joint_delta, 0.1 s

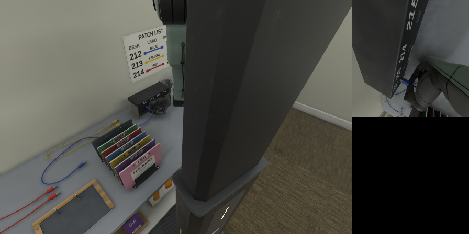R joints 35 20 51 47 -97 52, 526 -51 874, 9 100 1, 11 0 -99, 0, tips 23 44 128, 24 69 131, 8 54 76, -14 52 67. Torso joints 796. Base. Camera -260 237 1552, 63 -39 -67, -53 -85 0

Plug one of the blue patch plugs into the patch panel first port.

R496507491502504501501t505522487i505479487m500500500r500500500 B500500500
